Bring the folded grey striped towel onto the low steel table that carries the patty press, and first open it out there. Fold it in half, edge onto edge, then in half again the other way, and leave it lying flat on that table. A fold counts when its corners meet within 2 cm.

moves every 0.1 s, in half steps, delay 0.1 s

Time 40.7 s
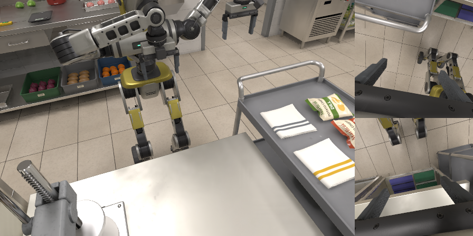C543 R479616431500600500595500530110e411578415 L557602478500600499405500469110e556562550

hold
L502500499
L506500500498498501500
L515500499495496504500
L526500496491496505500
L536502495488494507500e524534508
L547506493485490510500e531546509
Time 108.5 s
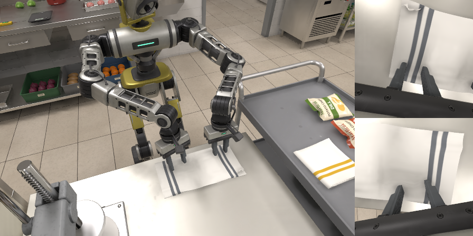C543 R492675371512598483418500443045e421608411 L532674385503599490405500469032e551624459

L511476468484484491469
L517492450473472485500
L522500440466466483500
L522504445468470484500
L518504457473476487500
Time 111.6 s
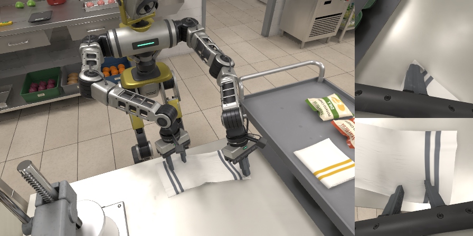C543 R492675372512598484418500443045e421608411 L552675359526590464419500441000e539622451

L504504500
L504484500
R498504501 L503462503503502501532
R498490501 L493456516510510505500
R498472501 L481468535521518511500
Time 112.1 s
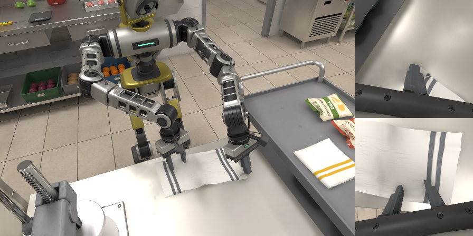C543 R491675372511598484418500443045e421608411 L552671359525590465419500441000e539620451

R500460500 L472480556532528518500
R500462500 L466490569540534521500
R500478500 L468502562536532521500
L475514546526524518500e499498498
R500500500 L487532527514512514500e501508502
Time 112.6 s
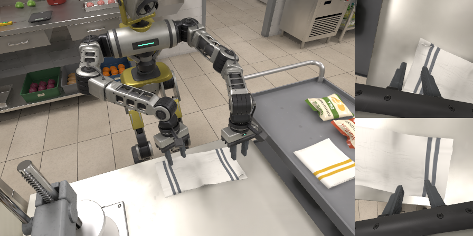C543 R491668372511598484418500443045e420604411 L545666373505599488407500464032e542617452

L497538510504504511500e501514504
L499528503
hold
hold
hold
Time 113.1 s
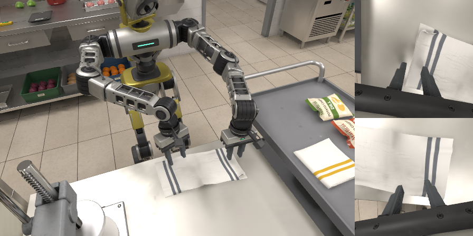C543 R491668372511598484418500443045e420604411 L543672377496600494405495469032e543619452

hold
hold
L500500500498500501500
hold
L500500500
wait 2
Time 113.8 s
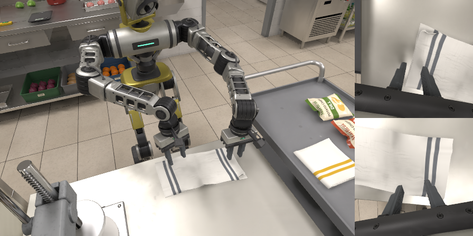C543 R491668372511598484418500443045e420604411 L544672377496600493405494469032e543619453

hold
L505482481490494491468
L512466459478488481500
L521476436465484477500
L526496423459484477500
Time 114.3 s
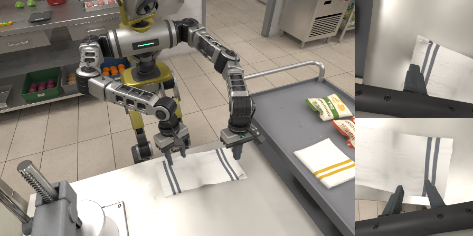C543 R491667372511598484418500443045e420604411 L545668371506598482407499464000e544618453

L522512434466488483500
L516520453477492492500
L513524472490496495500
L506524483
L505522490497500499500
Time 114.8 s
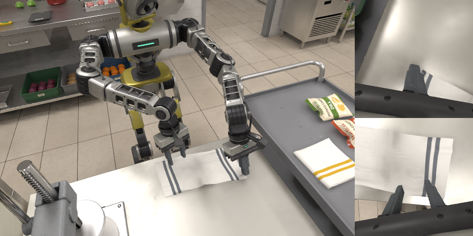C543 R491668372511598484418500443045e420604411 L550672357519591463410501456000e539620450

L505518492
L506514493493500498500
L500510496489500498500
hold
hold
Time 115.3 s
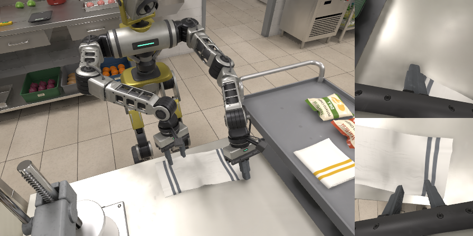C543 R491667372511598484418500443045e420604411 L551674355520588457410499456000e538622451

hold
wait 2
L501506502
L501482502
L499458509507500502532
L489454532524508508500
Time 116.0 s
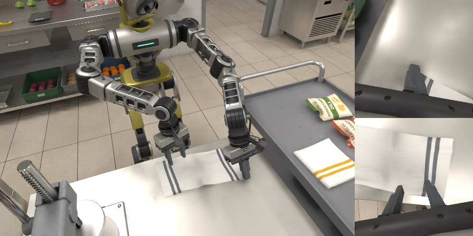C543 R491668372511598484418500443045e420604411 L551673355520588457410499456000e540622451

L475468559540514515500
L469486570546518519500
L471502569542518520500
L481524546526512518500
L493540520507504512500
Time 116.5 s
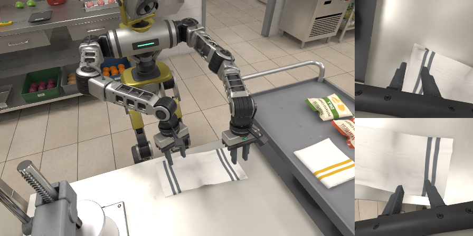C543 R491668372511598484418500443045e420604411 L546666368506598482406500466032e537616449

L497530508500500506500
L501510502
hold
hold
hold
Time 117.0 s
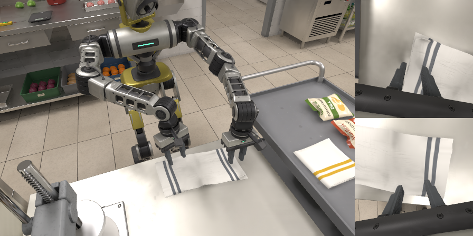C543 R491668372511598484418500443045e420604411 L544672372498599489405495469032e538619450

hold
L500502500
L500508500
L500512500
L500512500
L500510500
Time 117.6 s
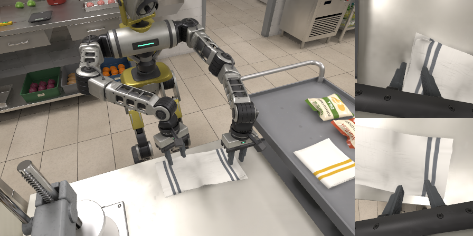C543 R491668372511598484418500443045e420604411 L544674372498599489405495469032e538619450

L500512500
L500512500
L500512500
L500500500
hold
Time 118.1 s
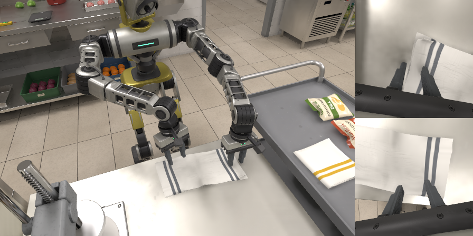C543 R491667372511598484418500443045e420604411 L544676372498599489405495469032e537620450

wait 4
L500502500
L500504500500500500468
hold
hold
hold
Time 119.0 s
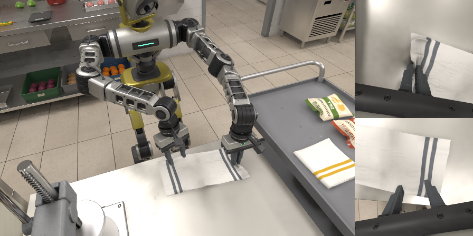C543 R491667372511598484418500443045e420604411 L544676372498599489405495469004e538620450

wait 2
L500500500
L501476504
L504452505
L506460504
L501484502
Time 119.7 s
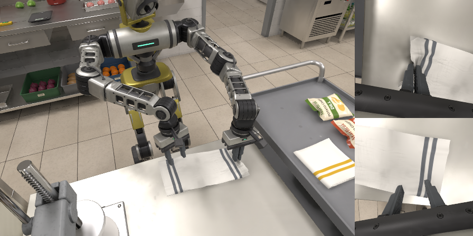C543 R491668372511598484418500443045e420604411 L545671373498599489405495469004e540619451

hold
hold
hold
R488480502506500504500 L505488502
R472458504514500509500 L508474505501500497500
R453440507518500513500 L512466508
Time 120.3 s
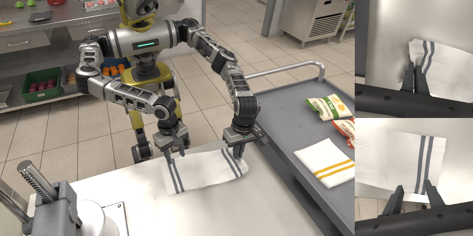C543 R489665372509599487418500443045e420604411 L545667373498599489405495469004e541618451

R440434510518498514500 L512466508503500497500
R427438511515494511500 L514466509503500497500
R418450514509488507500 L515466511502500495500
R411460515503486503500 L520468512
R411462515502486499500 L520470514501500497500
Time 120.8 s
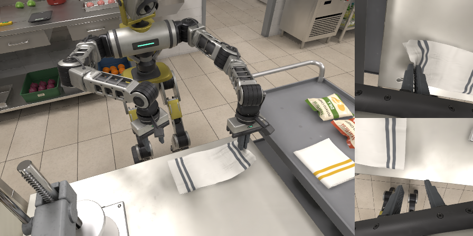C543 R471649375500600499422500438045e410595410 L549657376502600491405499469004e543614452

R411464515502486499500 L523474515
R411464515501486502500 L523476515
R414464516501488502500 L523480515
R420468514500488500500 L522484513
R439478508500490500500 L520486514
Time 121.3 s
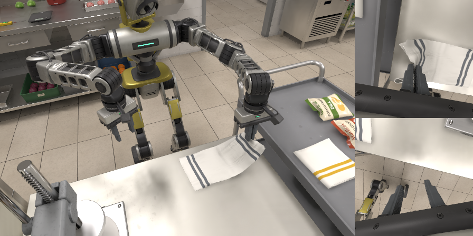C543 R447639379500600500430500428045e385591413 L555651380502600491405500469004e548611455

R462486506 L520488512
R482492505503498501500 L514494508
L503498503
hold
hold
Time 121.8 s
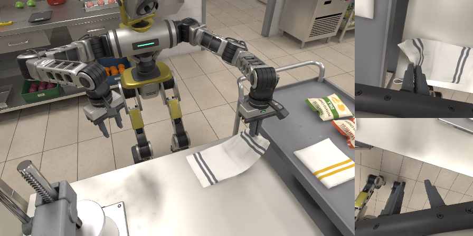C543 R439636380500600500433500426045e377590415 L559649382502600491405500469004e551611457

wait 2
L497500499
L479496495502500495500
L458492490506498487500
L434488485508496482500
L419488478507496478500
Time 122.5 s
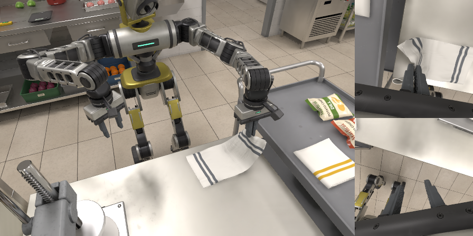C543 R439636380500600500433500426045e377590415 L555648381505600493405502469004e548610455

L413496473503496475500e430484467
L415506473500496472500
L423516472496498474500
L429526472495500476500
L441534475493500481500
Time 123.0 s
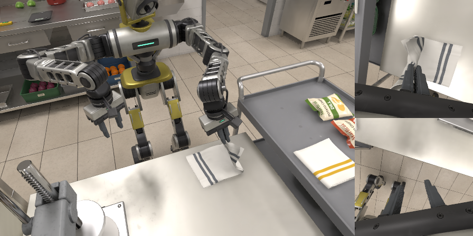C543 R439636380500600500433500426045e377590415 L532648374530595496410527465004e529607446

L452538480490500485500
L461542483489500487500
L464544484489500489500
L467540487490500491500
L474532488491500493500
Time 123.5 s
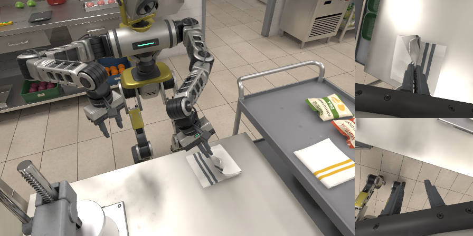C543 R439636380500600500433500426045e377590415 L518659368543589489415536462004e516613443

L486518492
hold
hold
hold
hold
L492512495494500496500
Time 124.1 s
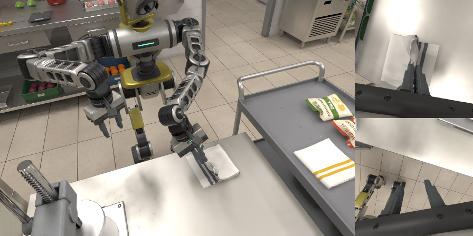C543 R439636380500600500433500426045e377590415 L515663367546588485416537461004e513616443

L484524491488500492500
L481530490489500494500
L484530491490500497500
L487528494493500498500
L492526495493500498500
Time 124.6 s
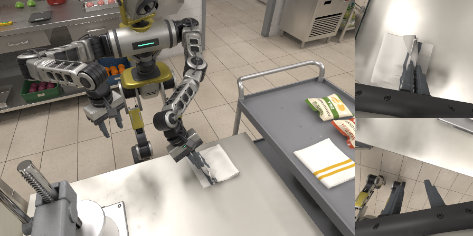C543 R439636380500600500433500426045e377590415 L512668365549584479418538458004e511619444

L496516495
hold
hold
hold
L501500502503502503518
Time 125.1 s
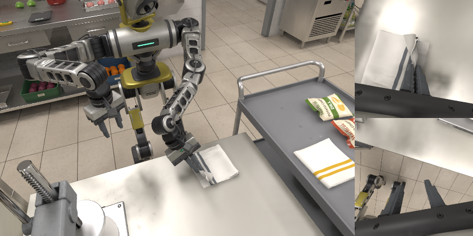C543 R439636380500600500433500426045e377590415 L510673364550583476418537457004e510621444

L500498500509512512500
L499498498514520520500
L497498497508512527500
L490500497500500532500
L488502496495494532500e536498503
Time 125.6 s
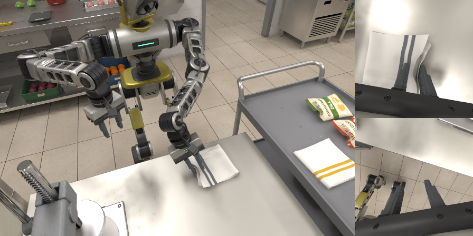C543 R439636380500600500433500426045e377590415 L510672364536591478410528467022e514620444

L488506496495494532500
L487506494496496527500
L489508494496498523500
L489508494497500514500
L490506495498500507500
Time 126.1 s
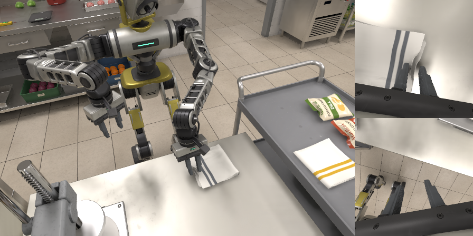C543 R439636380500600500433500426045e377590415 L507674362511596475407501463022e522622445

L493506498
L496506500
hold
L500500500500502500500
L500478500500506500500
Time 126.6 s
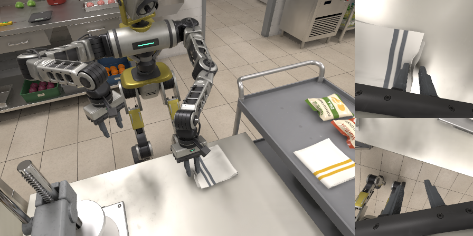C543 R439636380500600500433500426045e377590415 L505675362509596474407498463022e521622445

L506454500499510498478
L531436503499524496500
L555434505497538497500
L559450503496538500500
L546472502497528499500
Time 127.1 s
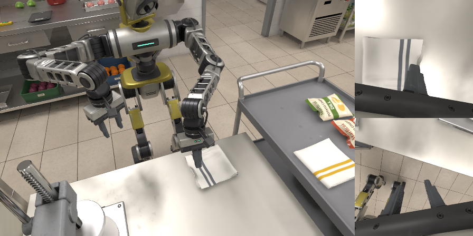C543 R439636380500600500433501426045e377590415 L509664362507596472403500476000e529618447

L524490501499516498500
hold
hold
hold
L500500500
L499502496498500501500
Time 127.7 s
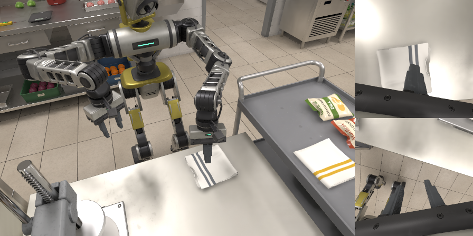C543 R439636380500600500433500426045e377590415 L517659363502595470400500494000e535617448

L489508472483502500500
L481518445468506500500
L475526430457510499500
L475530428455510500500
L481538450470508499500
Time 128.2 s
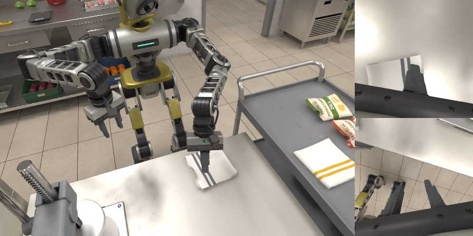C543 R439636380500600500433500426045e377590415 L515661355501589455400499497000e534622449

L491544476
L498540494
L503530501
L502524506e508506505
L503520507
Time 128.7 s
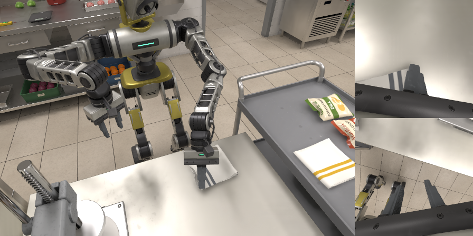C543 R439636380500600500433500426045e377590415 L511671346499580440400500502000e530628449

L503510503
hold
hold
L501504502
L501484502
L500462506
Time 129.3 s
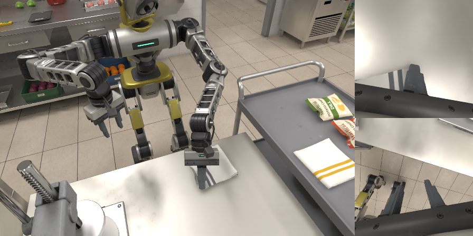C543 R439636380500600500433500426045e377590415 L512674347499579439400500502000e532628450

L495452519511500500500
L487460539523500500500
L479476562539500500500
L473492579551500500500
L468498589558500499500
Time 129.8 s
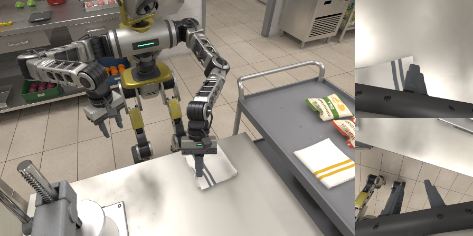C543 R439636380500600500433500426045e377590415 L509665355499588453400500502000e533623449

L468498589558500499500
L475504574549500498500
L481514552536500499500
L488530530521500498500
L495542515
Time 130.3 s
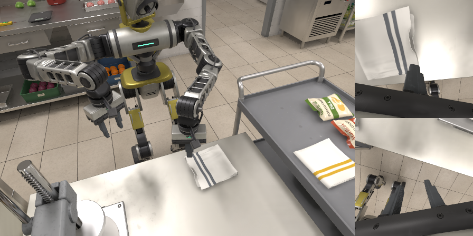C543 R439636380500600500433500426045e377590415 L502665375500600497400500501000e524618445

L498540507
L499530503
L498524501
L498520501
L498512501
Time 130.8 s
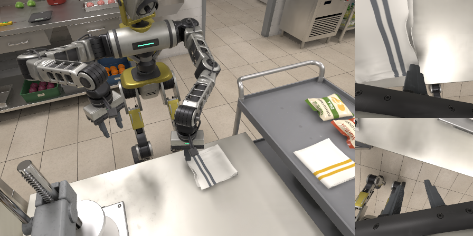C543 R439636380500600500433500426045e377590415 L501674377500600500400500501000e524623446

hold
hold
L500500500
L500476500e506482498
L500444500501500502540
L506408498500500500540
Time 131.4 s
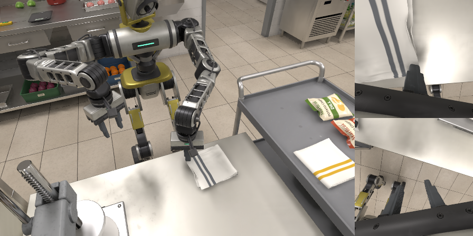C543 R439636380500600500433500426045e377591415 L501673377500600500400500502000e524622446

L514386497500500500540
L523380498500500500540
L529386497500500500539
L525410497
L515440499
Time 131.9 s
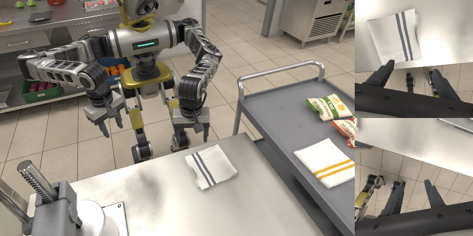C543 R439636380500600500433500426045e377591415 L505647377500600500400500501080e524606445

L508472499
L504492499
hold
hold
hold
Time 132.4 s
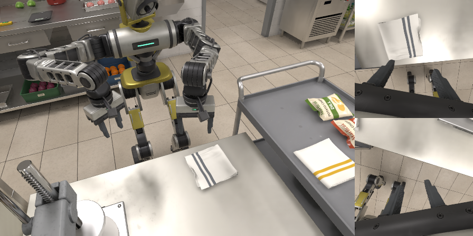C543 R439636380500600500433500426045e377590415 L508636376500600500400500501080e522601445

hold
hold
hold
hold
hold
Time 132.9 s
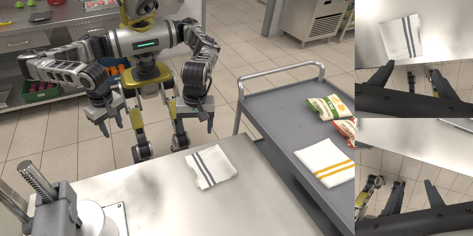C543 R439636380500600500433500426045e377590415 L508636376500600500400500501080e522601445

hold
hold
hold
hold
hold
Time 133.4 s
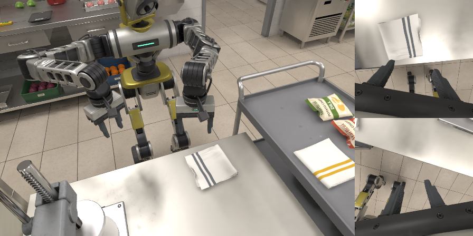C543 R439636380500600500433500426045e377590415 L508636376500600500400500501080e522601445

done
